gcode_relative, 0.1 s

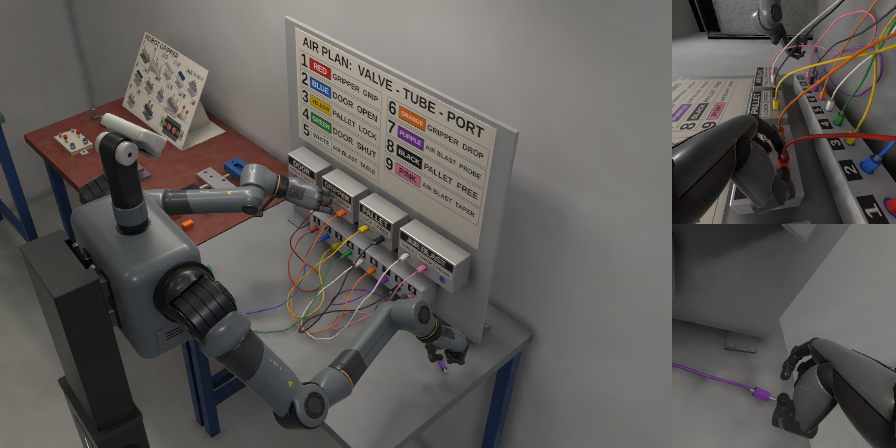R 628 -367 49, 0 1 -100, 86 -50 0, 8, tips 17 29 108, 25 63 109, 6 44 75, -13 40 67. L 644 145 213, 81 6 -58, -20 96 -18, 2, tips 18 -32 107, 25 -57 109, 6 -45 63, -14 -43 56. Base. Camera -334 -1164 1485, 47 61 -63, 79 -61 0

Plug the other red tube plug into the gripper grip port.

T1 G91 G1 X0.0 Y0.0 Z0.0 A0.0 B0.0 C0.0 S7.5
T2 G91 G1 X0.0 Y0.0 Z0.0 A0.0 B0.0 C0.0 S0.0
